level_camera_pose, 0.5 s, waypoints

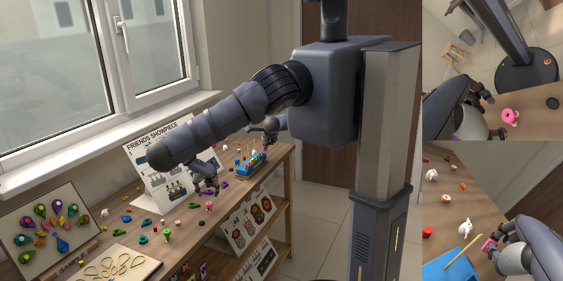R 199 651 1487, -1 98 20, 6 -20 98, 0, tips 18 55 117, 21 68 125, 6 36 72, -9 33 68, -20 34 62. L -76 631 1083, 0 100 0, -98 0 19, 27, tips 15 -18 124, 15 -76 125, 6 -44 74, -10 -40 66, -21 -39 60. Base. Camera 1443, -4 36 93, 99 10 0
R550663622499598520506480598000t500500500i500500500m500500500r500500500l500500500 L481658521500600500402500519027t500500500i500500500m500500500r500500500l500500500 B500500500

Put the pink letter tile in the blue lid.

R549649611478597509446480582000t501505497i500496499m500500501r500500499l501501500 L481657521500600500402500519026
